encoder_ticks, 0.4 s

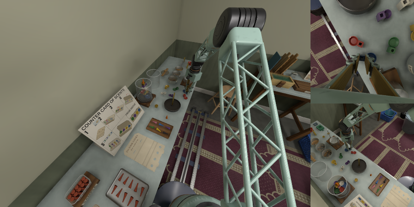R joints -18 60 74 0 46 -129, 937 287 38, 0 0 -100, 56 83 0, 22. Torso joints 154. Base. Camera 50 244 781, 59 28 -76, 43 -90 0
1848,2727,2895,2048,2573,586,22,154,0,0,2048

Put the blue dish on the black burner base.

1841,2687,2923,2048,2584,698,12,154,0,0,2048
